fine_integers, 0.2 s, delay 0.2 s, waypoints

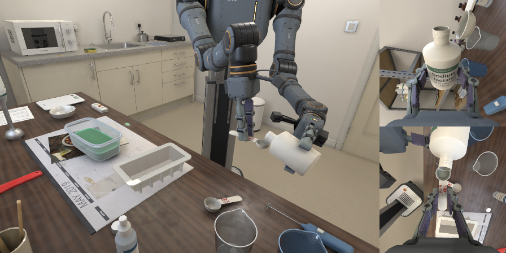R 645 -73 225, 17 13 -98, 74 -67 4, 20. L 745 19 219, 82 -56 -8, -19 -14 -97, 62. Camera 1157 -243 501, -89 4 -45, 3 100 2
64535,-7347,22502,-28018,-12595,-3284,1979,74546,1887,21854,-11213,16544,-17260,6188

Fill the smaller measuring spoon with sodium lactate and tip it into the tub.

64420,-7385,22604,-27938,-12560,-3467,1181,74621,1950,22205,-10777,16537,-17082,5555
